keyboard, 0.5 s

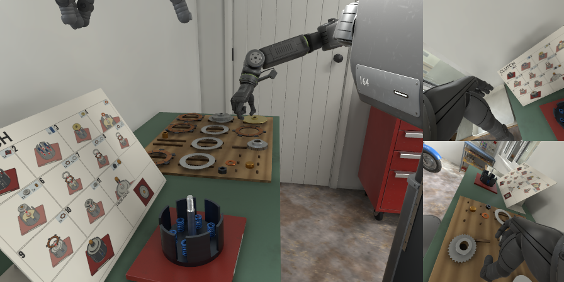R 113 308 934, 14 99 -7, -67 4 -74, 24, tips 14 14 90, 13 65 91, 5 37 62, -8 34 56, -18 33 50. L -76 -10 301, 0 100 0, 100 0 5, 81, tips 13 10 103, 18 -89 104, 3 -90 105, -11 -90 102, -24 -88 86. Base. Camera 410, -1 38 92, 100 3 0

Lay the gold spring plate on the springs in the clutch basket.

R> d31 f26 w122 k6 e19 l2
